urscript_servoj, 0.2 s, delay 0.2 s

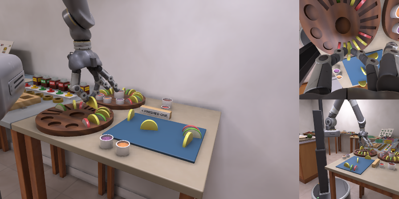R joints 38 25 3 129 -19 25 33, 407 -260 117, 4 -9 -99, 45 -89 10, 6, tips 0 -16 176, 30 113 167, 0 13 178, -30 113 165. Torso joints 870. Base. Camera -326 -196 333, 88 -38 -29, -38 -92 7
servoj([0.6627, 0.4445, 0.0600, 2.2462, -0.3276, 0.4314, 0.5787])
rq_move(245)
set_thumb([0.000, -0.016, 0.176])
set_index([0.030, 0.113, 0.167])
set_middle([0.000, 0.013, 0.178])
set_ring([-0.030, 0.113, 0.165])
set_torso([0.870])
set_base([0.000, 0.000, 0.0000])

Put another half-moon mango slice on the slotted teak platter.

servoj([0.4161, 0.5376, 0.0266, 2.0622, -0.3200, 0.5475, 0.7818])
rq_move(255)
set_thumb([0.000, -0.014, 0.176])
set_index([0.030, 0.118, 0.162])
set_middle([0.000, 0.010, 0.178])
set_ring([-0.030, 0.114, 0.165])
set_base([0.000, 0.000, 0.0002])
